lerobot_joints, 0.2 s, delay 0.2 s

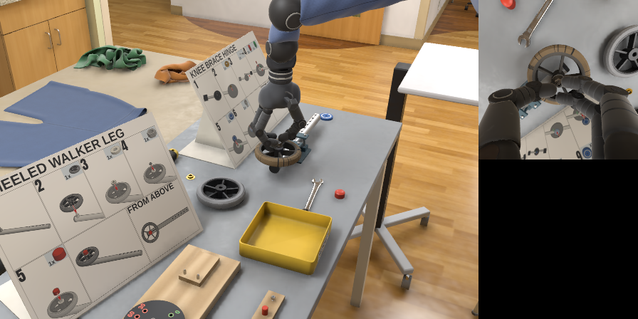R joints 113 38 -117 98 -75 16 90, 804 -258 920, -1 0 -100, 54 84 0, 2, tips 0 -14 159, 15 14 161, -15 7 158. Torso joints 604. Base. Camera 116 740 1585, 55 -66 -51, -77 -64 1
{"j1.pos": 113.1, "j2.pos": 38.0, "j3.pos": -117.4, "j4.pos": 98.0, "j5.pos": -75.0, "j6.pos": 16.3, "j7.pos": 90.1, "grip.pos": 1, "thumb_x.pos": 0.0, "thumb_y.pos": -14.0, "thumb_z.pos": 158.6, "index_x.pos": 15.2, "index_y.pos": 14.0, "index_z.pos": 160.5, "middle_x.pos": -15.2, "middle_y.pos": 6.9, "middle_z.pos": 158.0, "t1.pos": 603.9, "forward.pos": 0.0, "left.pos": 0.0, "turn_left.pos": 0.0}

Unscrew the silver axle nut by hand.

{"j1.pos": 116.0, "j2.pos": 36.3, "j3.pos": -122.2, "j4.pos": 98.3, "j5.pos": -71.0, "j6.pos": 18.3, "j7.pos": 44.9, "grip.pos": 0, "thumb_x.pos": 0.0, "thumb_y.pos": -7.6, "thumb_z.pos": 155.1, "index_x.pos": 15.2, "index_y.pos": 4.5, "index_z.pos": 156.2, "middle_x.pos": -15.2, "middle_y.pos": 5.0, "middle_z.pos": 156.8, "t1.pos": 603.6, "forward.pos": 0.0, "left.pos": 0.0, "turn_left.pos": 0.0}
